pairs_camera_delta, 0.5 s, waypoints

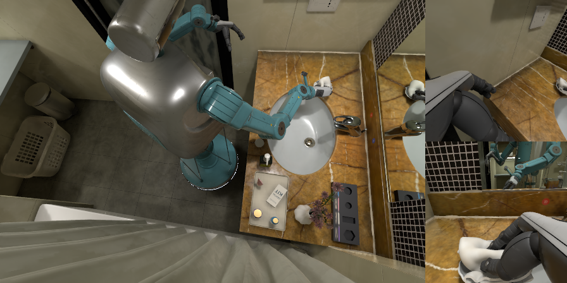R 581 -282 1140, 43 -36 83, 90 29 -34, 10, tips 17 29 125, 21 52 126, 5 56 124. L 116 -488 1068, 57 71 41, -56 70 -43, 96, tips 15 12 123, 21 -106 124, 4 -106 125. Base. Camera 1880, -13 -33 -93

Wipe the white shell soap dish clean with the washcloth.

R: position x=-5 y=-21 z=+13 rotation rx=-0.5 ry=-0.2 rz=+0.0 grip=-10 thumb thumb_x=+2 thumb_y=+37 thumb_z=-16 index index_x=-3 index_y=-27 index_z=-14 middle middle_x=-1 middle_y=-8 middle_z=-4 | L: position x=+1 y=+0 z=+1 rotation rx=+0.1 ry=+0.0 rz=+0.4 thumb thumb_x=+0 thumb_y=+0 thumb_z=+0 | base forward=+0 left=+0 turn_left=+0.0
